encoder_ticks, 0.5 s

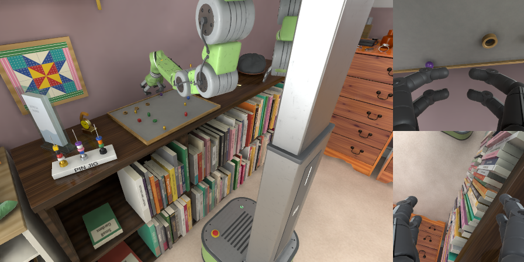R joints 62 -30 81 60 124 143 37, 252 -525 85, 0 -1 -100, 91 41 0, 126, tips 18 -74 147, 18 74 147, -18 74 147, -18 -74 147. L joints -13 11 47 42 20 -76 -66, 711 59 72, 57 -10 -82, 19 98 1, 27, tips 18 22 131, 18 -22 131, -18 -22 131, -18 21 131. Torso joints 774. Base. Camera -303 665 549, 61 -57 -55, -69 -72 -3
2758,1708,2966,2729,3458,3671,2471,126,18,-74,147,18,74,147,-18,74,147,-18,-74,147,1901,2168,2583,2528,2271,1185,1293,27,18,22,131,18,-22,131,-18,-22,131,-18,21,131,774,0,0,2048

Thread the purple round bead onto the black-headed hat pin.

2759,1705,2968,2730,3458,3672,2469,126,18,-74,147,18,74,147,-18,74,147,-18,-74,147,1822,2414,2376,2367,2146,1361,1349,29,18,22,131,18,-23,131,-18,-22,131,-18,22,131,774,0,0,2048
